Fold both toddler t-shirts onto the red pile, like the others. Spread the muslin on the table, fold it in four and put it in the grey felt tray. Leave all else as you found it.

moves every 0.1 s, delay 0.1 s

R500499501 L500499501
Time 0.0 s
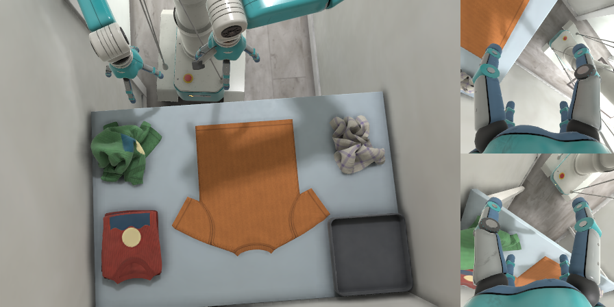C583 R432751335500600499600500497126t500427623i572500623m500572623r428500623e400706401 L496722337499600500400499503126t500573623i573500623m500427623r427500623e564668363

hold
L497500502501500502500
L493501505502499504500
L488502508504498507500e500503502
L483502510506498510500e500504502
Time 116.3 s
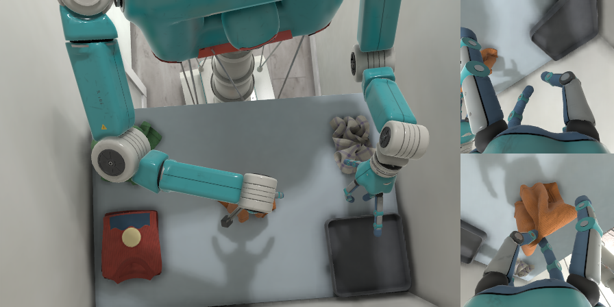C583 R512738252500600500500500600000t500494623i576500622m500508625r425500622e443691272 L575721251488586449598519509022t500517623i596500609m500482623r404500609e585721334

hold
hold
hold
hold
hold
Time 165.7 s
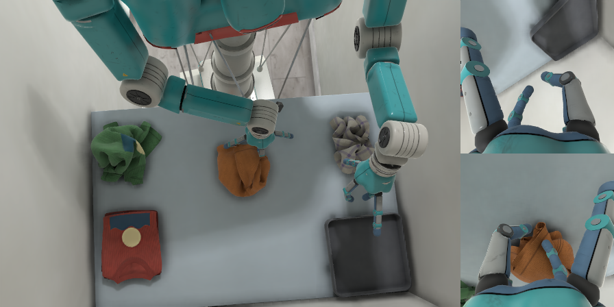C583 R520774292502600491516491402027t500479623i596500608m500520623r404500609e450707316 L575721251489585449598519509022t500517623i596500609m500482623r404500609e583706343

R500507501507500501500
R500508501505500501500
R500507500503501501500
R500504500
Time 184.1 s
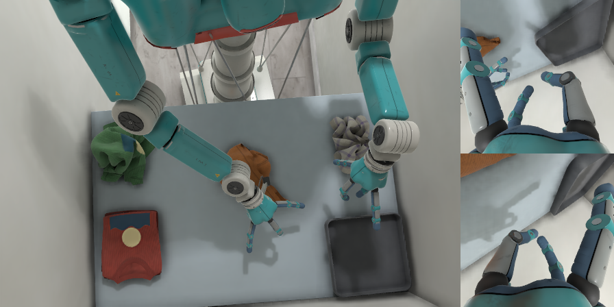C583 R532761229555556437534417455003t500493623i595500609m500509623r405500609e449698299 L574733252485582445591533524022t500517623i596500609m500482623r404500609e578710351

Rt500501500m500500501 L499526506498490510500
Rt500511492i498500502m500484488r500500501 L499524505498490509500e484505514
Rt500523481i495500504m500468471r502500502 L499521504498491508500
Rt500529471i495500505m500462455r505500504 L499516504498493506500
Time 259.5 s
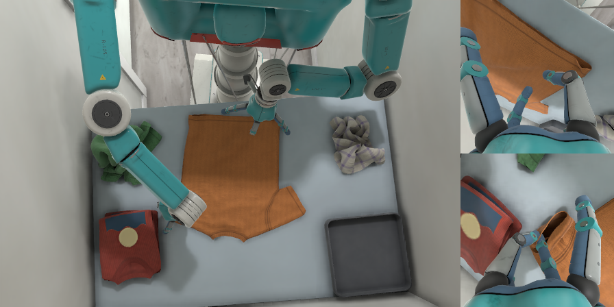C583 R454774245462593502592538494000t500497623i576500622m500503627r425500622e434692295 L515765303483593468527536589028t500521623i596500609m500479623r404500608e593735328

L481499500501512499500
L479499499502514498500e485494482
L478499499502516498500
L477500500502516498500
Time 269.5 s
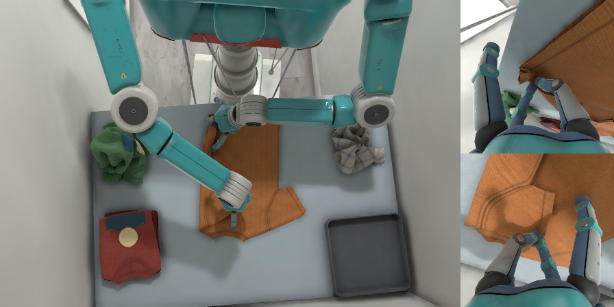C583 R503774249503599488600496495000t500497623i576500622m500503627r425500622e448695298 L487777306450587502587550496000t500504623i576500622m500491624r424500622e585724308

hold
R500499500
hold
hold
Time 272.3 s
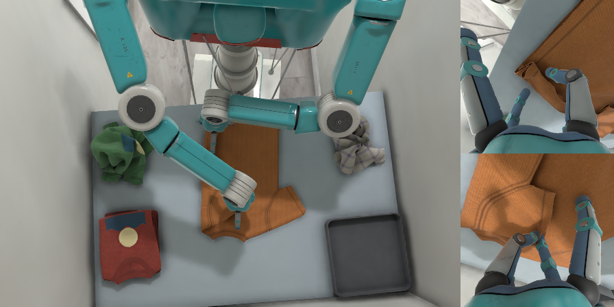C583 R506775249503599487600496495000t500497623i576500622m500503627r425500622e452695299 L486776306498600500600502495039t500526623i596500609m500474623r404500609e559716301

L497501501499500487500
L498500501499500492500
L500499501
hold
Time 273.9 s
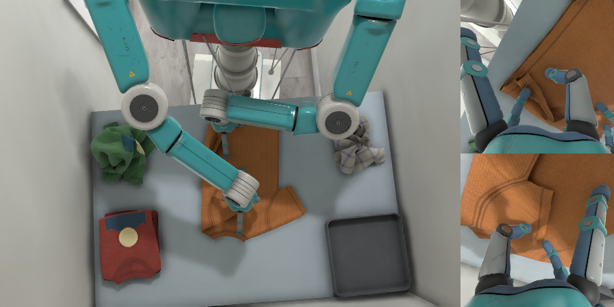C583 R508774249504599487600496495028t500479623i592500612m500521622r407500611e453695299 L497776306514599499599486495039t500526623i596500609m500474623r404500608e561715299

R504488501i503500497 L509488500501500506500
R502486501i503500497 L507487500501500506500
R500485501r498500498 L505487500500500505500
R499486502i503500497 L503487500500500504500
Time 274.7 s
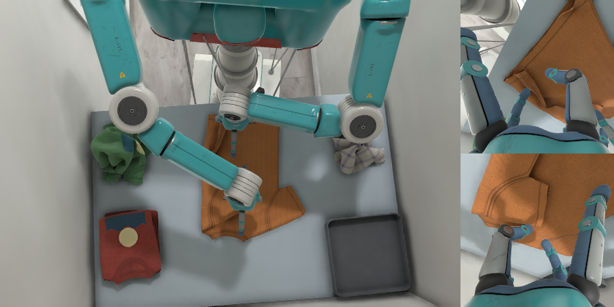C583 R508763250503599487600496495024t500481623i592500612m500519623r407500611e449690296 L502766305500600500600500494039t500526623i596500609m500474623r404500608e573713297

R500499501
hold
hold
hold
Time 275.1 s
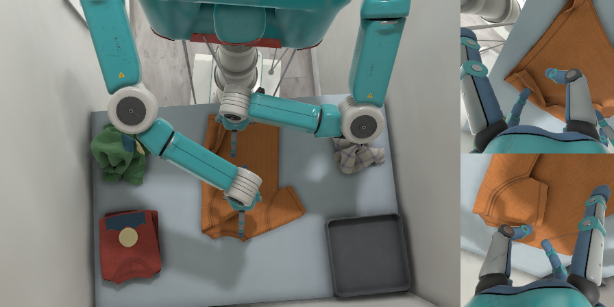C583 R508763250503599487600496495024t500481623i592500613m500519623r404500609e449690296 L502766305500600500600500494039t500526623i596500609m500474623r404500608e573713297

B500500505
B500500519
L501499501 B500500537
R502498502 B500501550
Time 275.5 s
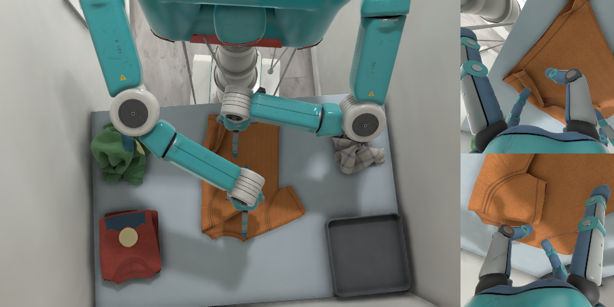C583 R512763250504599487600496499024t500481623i592500613m500519623r404500609e450690295 L503766305500600500600500498039t500526623i596500609m500474623r404500608e574713298

B500503552
B500504546
B500506530
hold
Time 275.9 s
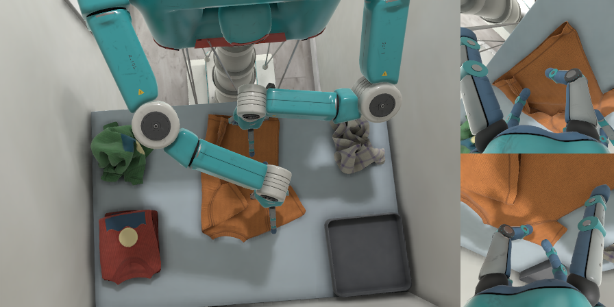C583 R528763253506599488599496513024t500481623i592500613m500519623r404500609e460690288 L512766306500600500599500512039t500526623i596500609m500474623r404500608e583713309

R498498500 L499498501
hold
hold
hold
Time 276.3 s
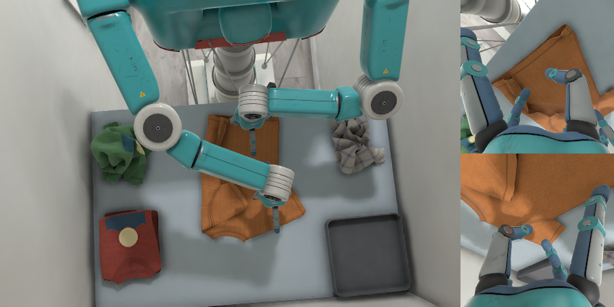C583 R528763253506599488599496514024t500481623i592500613m500519623r404500609e461690287 L512766306500600500599500513039t500526623i596500609m500474623r404500608e584713310

R492498498501501500500t500498500m500502500 L500498500t500497500m500502500 B500500500
R483497496502501501500 L500496501498501500500t500495500m500505500
R472496494503502501500 L502495500497502500500
R464495493504503501500 L503494498497502500500t500497499m500505499
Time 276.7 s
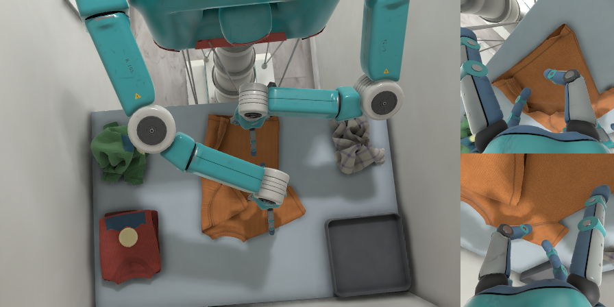C583 R522763251505599490599497512027t500480623i592500613m500520623r404500609e455689285 L512765306500600498599500511031t500522623i596500609m500477623r404500608e584712310

R460494494505504502500 L505494496496503499500t500489495i497500503m500516493r503500503
R459495495505504502500 L506493495496503499500t500496499i500500501m500505499r501500500
R463496496505504502500 L508494494496503500500t500492497i496500503m500511495r503500502
R467497499505504502500 L509495491496503500500t500506503i501500499m500493504r499500499
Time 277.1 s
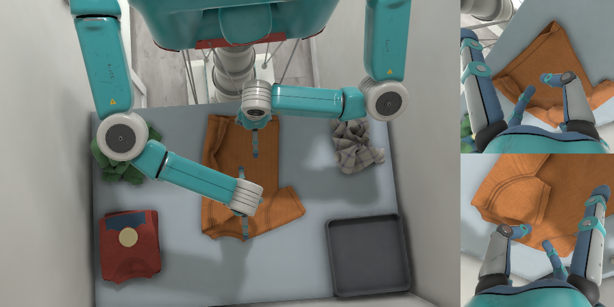C583 R505761248502600497600499506028t500479623i592500613m500521623r404500609e441689281 L515762303501600492600500507016t500515621i595500610m500486620r406500611e587710309

R472498506503503502500e474497498 L512496484i502500498m500493503r498500498
R474498513501502501500e469496499 L515497476499502499500i502500498r498500498
R475498522500502500500e467497500 L518497467500502500500i503500497r497500497
R476499530500502500500 L521497460500502500500i503500497r498500498
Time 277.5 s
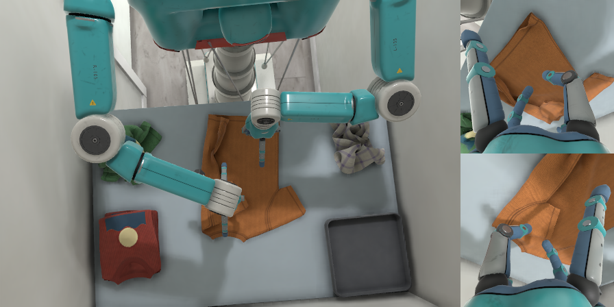C583 R493761253500600500600500502028t500479623i592500613m500521623r404500609e428688281 L521762292501599490600500504027t500521623i592500612m500480623r408500612e593706307

R480499535 L522497457500502500500i503500497r495500496
R484499538501502500500 L522497456500502500500
R490499538 L521498459500502500500
R497499537500502500500 L520499462501502500500
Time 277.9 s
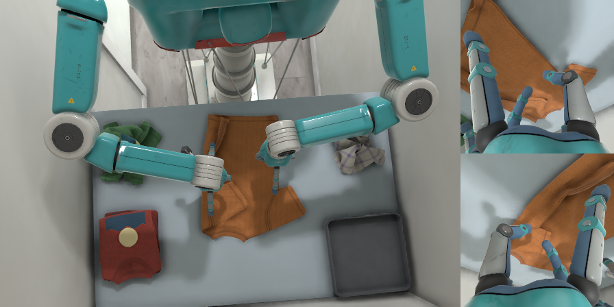C583 R486761267500600500600500499028t500479623i592500613m500521623r404500609e418688282 L530761276501599490600500501028t500521623i592500612m500480623r406500610e597701306

R506500538 L520503464502502500500
R513501540500501501500 L521505464503502500500
R521502542 L520508465503502500500
R527504542501501500500 L518509467503501500500
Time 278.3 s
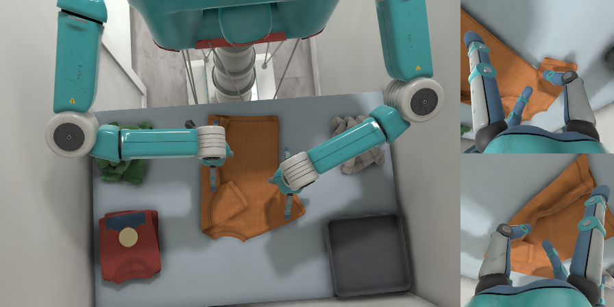C583 R490762286500600500600500497028t500479623i592500613m500521623r404500609e420693284 L539764258500600495600500498028t500521623i592500612m500480623r404500609e596697304

R531505538 L515510473503501500500
R532505532500501500500 L513509479503502500500
R535505524e538510503 L509508488503502500500
R538505517500501500500e541507504 L506507494
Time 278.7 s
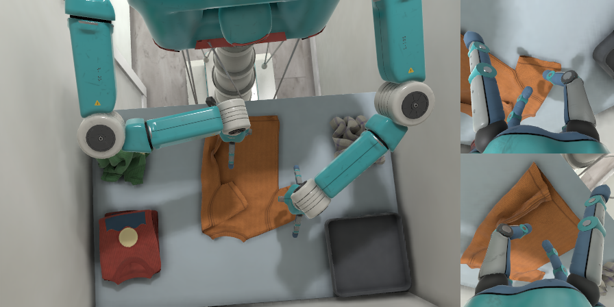C583 R504765299500600500600500496028t500479623i592500613m500521623r404500609e434699285 L545768248500600500600500495028t500521623i592500612m500480623r404500609e591697302

R545506514 L503505498
R549507512 L503504499
R548508510 L502505500
R541511508 L501507500
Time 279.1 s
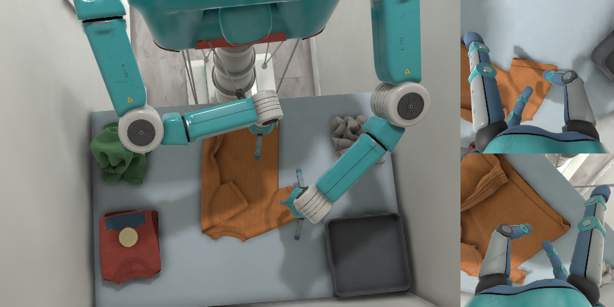C583 R525768304500600501600500495028t500479623i592500613m500521623r404500609e454702290 L546771247500600500600500495028t500521623i592500612m500480623r404500609e590698302

R525514506 L500509500
R511517503 L500511501
R503518501 L500513501
R501516501 L500512501
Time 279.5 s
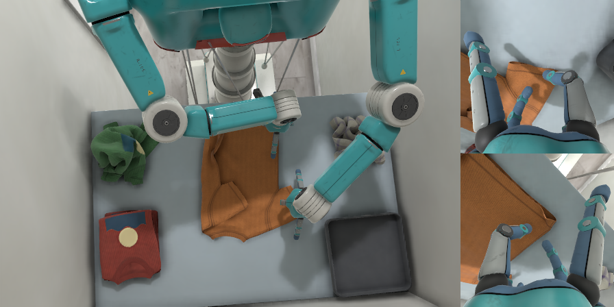C583 R532775306500600500600500495028t500479623i592500613m500521623r404500609e462704294 L546776247500600500600500495028t500521623i592500612m500480623r404500609e588700303

R500509501 L500506501
L500501501
hold
hold
hold
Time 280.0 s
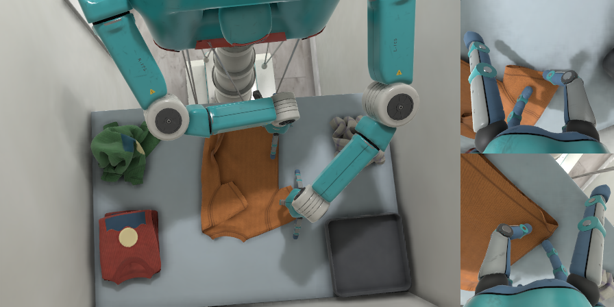C583 R532778306500600500600500495028t500479623i592500613m500521623r404500609e462706296 L546778247500600500600500495028t500521623i592500612m500480623r404500609e586701303

L500499501
R500501501 L500501501
L500502501
R500501501 L500501500
R500501500 L500501500
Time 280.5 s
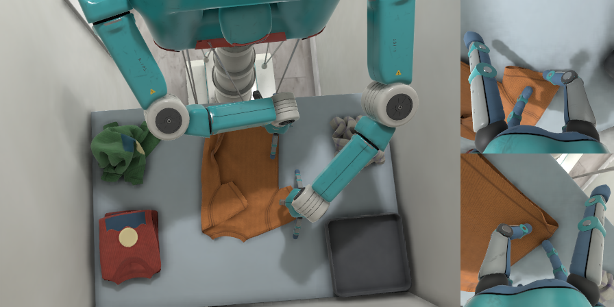C583 R532779306500600500600500495028t500479623i592500613m500521623r404500609e462707296 L546779247500600500600500495028t500521623i592500612m500480623r404500609e586702303

R500502501 L499501501
R500502501 L500501501
L500501501
R500501500 L500502501
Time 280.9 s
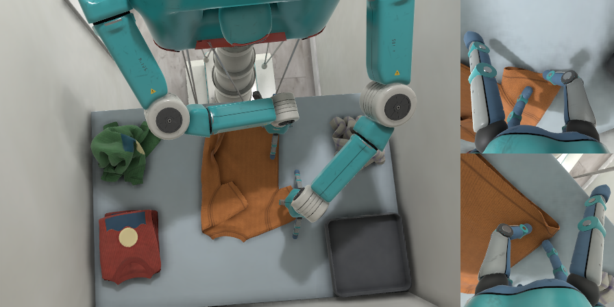C583 R532780306500600500600500495028t500479623i592500613m500521623r404500609e462707297 L546780247500600500600500495028t500521623i592500612m500480623r404500609e585702303

R500501500 L500502501
hold
Lm500498501
R500500501
Rt500499501 Lm500497502
Rt500503501i505500496m500497501 Lt500496500i505500496m500501501
R499501501t500504501m500496501 L499502501t500495500m500503501
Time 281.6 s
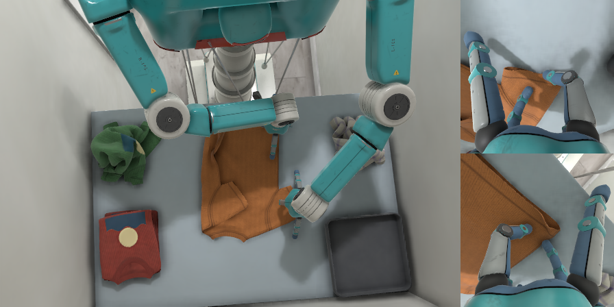C583 R532781306500600500600500495027t500480623i592500612m500520623r404500609e462707297 L546781247500600500600500495026t500520623i592500612m500481622r404500609e585702303

R498501501t500504500m500496500 L498502501t500495500
R497501500t500505500m500494500 L498501501t500495500m500503501
R496502500t500505500m500495500 L499501501t500495500m500503501
R496501500m500495500 L498502501t500495500m500503501
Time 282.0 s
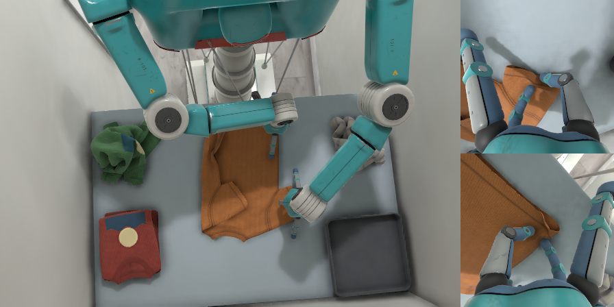C583 R531781306500600500600500495014t500487623i596500609m500514623r404500609e461707297 L545781247499600500600500495014t500513623i596500609m500486622r404500609e584702303

R496501500t500504501m500495500 L498502501t500495500m500503501
R497502500t500504501m500495500 L499502501t500496500m500503501
R497502500t500504501m500495500 L499501501t500496500m500502501
R497502500t500504500m500495500 L498502501t500496500m500502501
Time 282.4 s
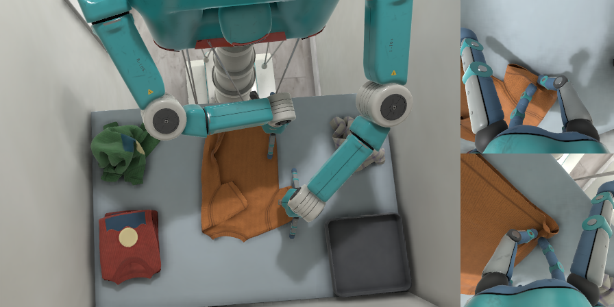C583 R530780306500600500600500495003t500493623i596500609m500510623r404500609e460708296 L544781247500600500600500495004t500508623i596500609m500491622r404500609e583703303

R496502500t500504500m500494500 L498502501t500495500m500503501
Rt500501500m500498499 Lt500495500
Rt500514491i499500501m500479486r501500501 L499502501t500494500m500503501
R498502500t500526479i497500503m500463467r503500503 Lt500497499m500501500
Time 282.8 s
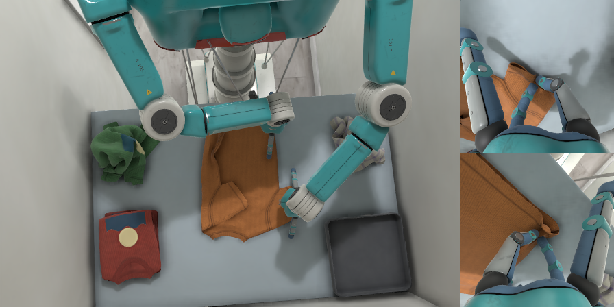C583 R529780306501600500600499495001t500495623i596500609m500509624r404500609e459708296 L544780247500600500600500495000t500506625i596500609m500492623r404500609e583702303

Rt500532469i494500505m500457451r506500505 Lt500483489i499500501m500520487r501500501
Rt500532470i493500505r507500505 Lt500471477i497500503m500536468r503500503
Ri494500504m500457452r506500504 Lt500465466i494500505m500542452r506500505
Ri495500504r505500504 Li493500505r507500505
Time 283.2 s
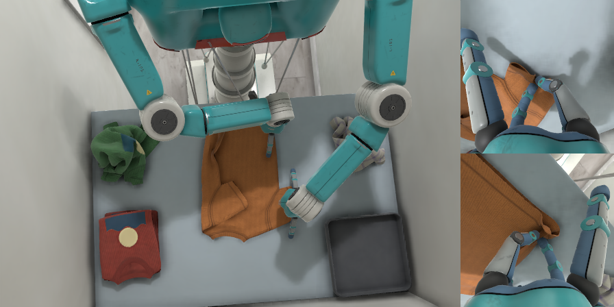C583 R529780306500600500600500495000t500496622i590500614m500508623r411500614e459708296 L543780247500600500600500495000t500505624i594500610m500493623r406500610e583702303

Ri494500504r506500504 Li494500504m500542453r506500504
L500502501t500466467i495500504r505500504
R498499500 L499498501i494500504r506500504
R498497500499500500500i496500502r504500502 L498494502
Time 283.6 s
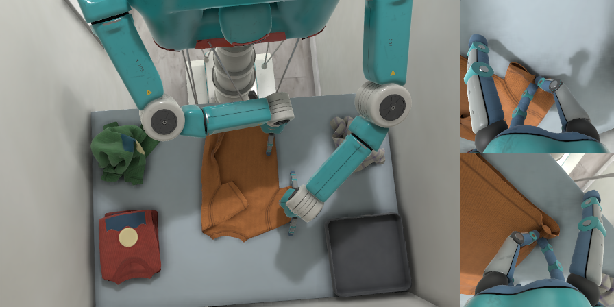C583 R529780306500600500600500495000t500496622i583500618m500508623r417500618e459708296 L543780247500600500600500495000t500505624i587500616m500493623r413500616e583702303

R497493500499500499500i496500502r504500502 L496487501
R497490500500500498500i496500502r504500502 L494481501i496500502r504500502
R497489500500500497500i496500502r504500502 L492478501i496500502r504500502
R496489501500500497500i496500502 L490478502i496500502r504500502
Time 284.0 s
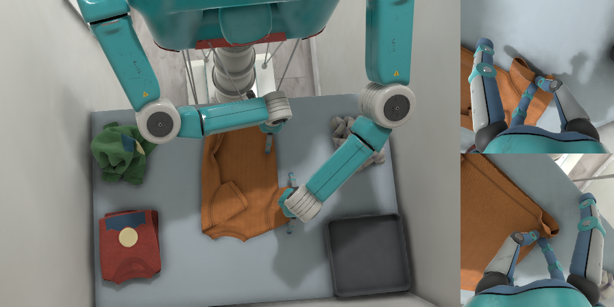C583 R528777306503600500600497495000t500496622i579500620m500508623r421500620e456707294 L541774247500600500600500495000t500505624i581500619m500493623r419500619e584700302

R495490501499500497500r503500501 L488481502i496500502r504500502
R495492501499500496500i497500501 L486483502i496500502r504500502
R494494501500500495500r502500501 L483485501499500500500
R494495501500500493500 L481486501498500501500i497500501
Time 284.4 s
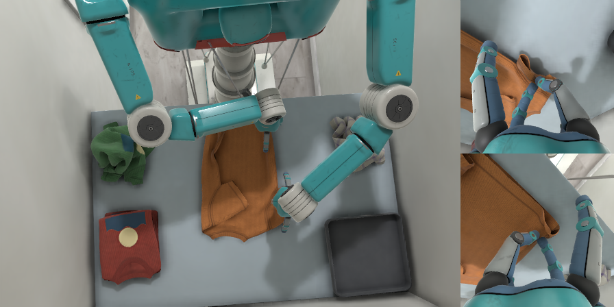C583 R526774306509600499599491496000t500496622i575500622m500508623r424500622e451706292 L535767248500600499600500495000t500505624i577500621m500493623r423500621e583697300

R493495501500500493500t500531471 L480488502497500502500
R493495501500500493500 L478488502497500502500r501500500
R493496502499500492500 L477490501497500501500
R492497502499500492500 L476492501497500501500
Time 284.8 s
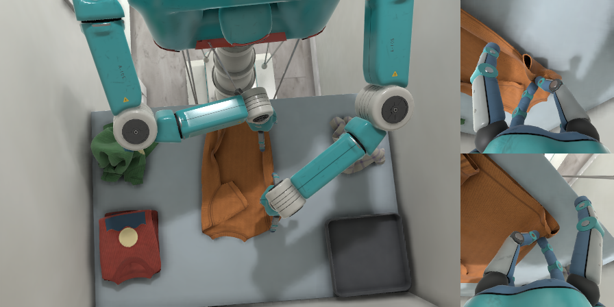C583 R523772306520598499598480496000t500496622i575500622m500508623r425500622e442707291 L526762248498600495600502495000t500505624i575500622m500493623r425500622e579696299

R493498501500500493500 L477495502497500501500
R494499501500500493500 L479498502497501502500
R494500501499500493500 L480501502497500502500
R494501502499500493500 L480504501497500502500
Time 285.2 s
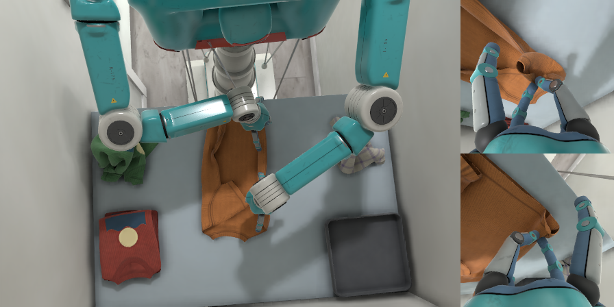C583 R520772306531595498595469496000t500496622i575500622m500508623r425500622e434709291 L516762248495599491600504495000t500505624i575500622m500493623r425500622e573696299

R495502502500500493500 L480506502497500502500
R494503501500500493500 L481509502497500502500
R494504501500500493500 L481512502497500502500
R495505502499500493500 L481514502497500502500
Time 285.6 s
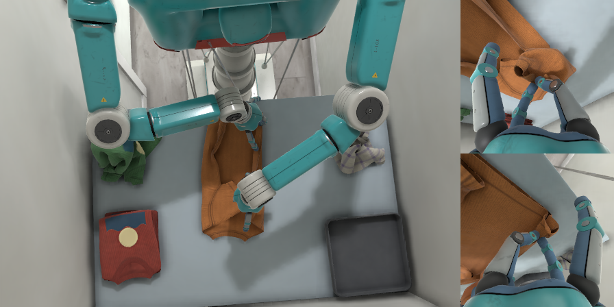C583 R518774307541591498591459496000t500496622i575500622m500508623r425500622e426712293 L507766249492599487600507495000t500505624i575500622m500493623r425500622e567699300

R495505502499500493500 L483514502497500502500
R496505502500500494500 L485514501497500502500
R497504501500500496500 L488512501
R498503500500500498500 L492508501498501501500
